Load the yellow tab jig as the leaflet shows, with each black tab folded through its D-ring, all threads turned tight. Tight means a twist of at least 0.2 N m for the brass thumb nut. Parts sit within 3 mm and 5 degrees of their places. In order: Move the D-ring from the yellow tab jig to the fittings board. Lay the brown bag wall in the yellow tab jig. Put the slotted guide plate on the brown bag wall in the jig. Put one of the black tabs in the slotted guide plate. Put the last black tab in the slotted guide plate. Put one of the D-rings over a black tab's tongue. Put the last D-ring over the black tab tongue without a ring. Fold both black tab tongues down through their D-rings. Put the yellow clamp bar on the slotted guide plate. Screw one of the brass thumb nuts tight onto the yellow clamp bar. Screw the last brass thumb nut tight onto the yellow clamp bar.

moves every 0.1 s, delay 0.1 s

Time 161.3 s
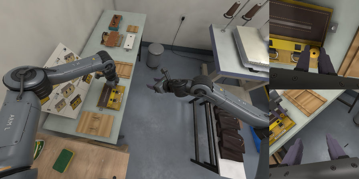C566 R524644327451571551572500569058e622593252 L460674335500600500529500596024e412573289

L500500501500557500500
L500500500501557500500
L500499500501557501500
L500500500500557501500e509483503
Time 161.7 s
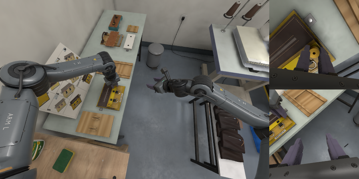C566 R524644327451571551572500569058e622593252 L460674335500600500592499539024e414568289

L500500501500557500500
L500500500500557501500e503495501
L500500500500557501500e500503500
L500500500500557501500e499500501
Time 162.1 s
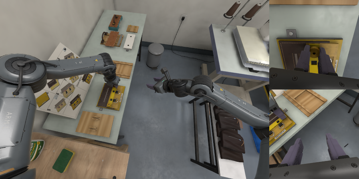C566 R524644327451571551572500569058e622593252 L460674335500600501589500454024e416563290

L500500501500557501500e501499501
L500500501500557501500e500501501
L500500501500557500500e499502500
L500500501500558500500
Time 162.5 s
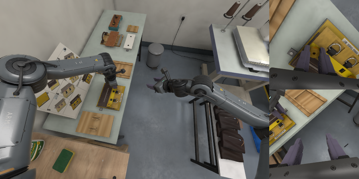C566 R524644327451571551572500569058e622593252 L460674335500600500522500402024e416564290

L500500501500557500510e505491501
L500500501501557500509
L500500501501553501500
L500500501500533501500
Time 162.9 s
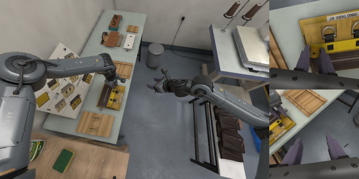C566 R524644327451570551572500569058e622593252 L460674335501600501439501421024e418560290

L500499500500511500500
hold
L499500499500500500500
hold
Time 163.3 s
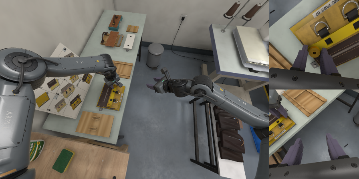C566 R524644327451571551572500569058e622593252 L460674335500600501419501442033e420558290

hold
L500500500500476500500
L500500500500453500500
L500501500500446500500
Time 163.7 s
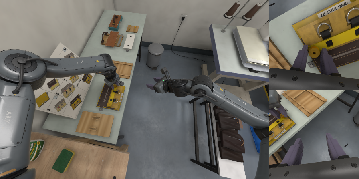C566 R524644327451571551572500569058e622593252 L460674335500600501436501424033e419559290

L500500500500446500500
L501500500500446499500
L500500501500445499500
L500500500500445500500
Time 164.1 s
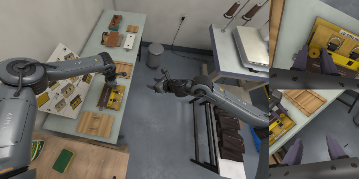C566 R524644327451571551572500569058e622593252 L460674335500600501514500401033e415566290

L500500500500446500500
L500500500500446500500
L500500500500445500500
L500501500500445500500
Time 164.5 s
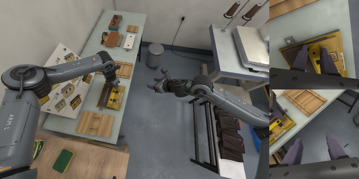C566 R524644327451571551572500569058e622593252 L460674335500600500583500444033e412572289

L500501500500445500500e498510498
L500500500501445500500
L500500500501446500500
L500500500500446499500
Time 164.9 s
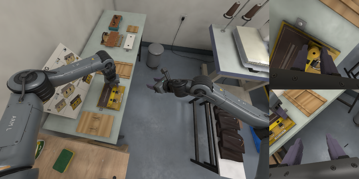C566 R524644328451571551572500569058e622593252 L460674335500600501597500525033e411578288

L500500500500445499500e499501500
L500500500500445500500
L501499501500446500500e502499501
L500501500499446499500
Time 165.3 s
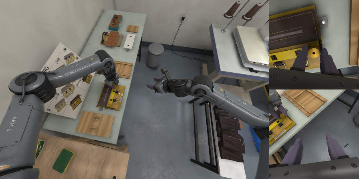C566 R524644327451571551572500569058e622593252 L460674335500600501546499589033e410580287

L500500500500445499468e499499500
L500500499500445500500e501497501
L500499500500453500500e501496501
L500501500500492500500
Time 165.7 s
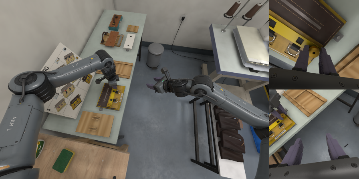C566 R524643327451570551572500569058e622593252 L460674335500600501466499594026e410579287

L500501500500533500500
L500501500500551500500
L500501500500554501500e505487503
L500501500500554501500
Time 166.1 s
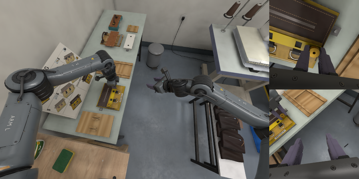C566 R524643327451570551572500569058e622593252 L460674335500600501512499599025e411577288

L500501501500555500500
L500501501500554500500
L500501501501554501500
L500501501501554501500
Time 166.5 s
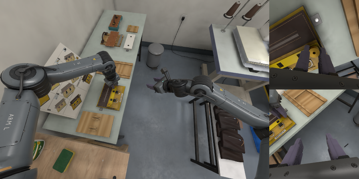C566 R524644327451571551572500569058e622593252 L460674335500600500581500558025e413571289

L500501501500554500500
L500501501500554500500
L500501501501554501500
L500501501501555501500
